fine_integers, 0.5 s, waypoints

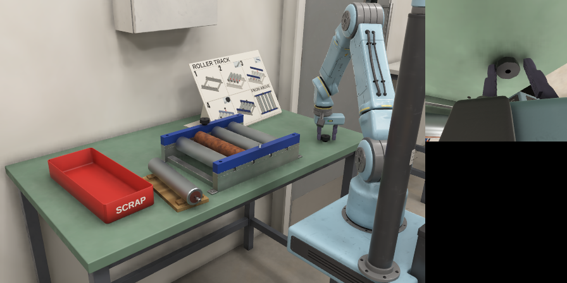R 444 -274 19, 0 -1 -100, -70 -71 1, 43. Base. Camera -399 951 589, 71 -59 -38, -64 -77 -1
44388,-27409,1873,28962,-11934,-6,4326,0,0,0

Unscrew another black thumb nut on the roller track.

44558,-27214,4499,28975,-11901,-15,4761,-1,-15,0
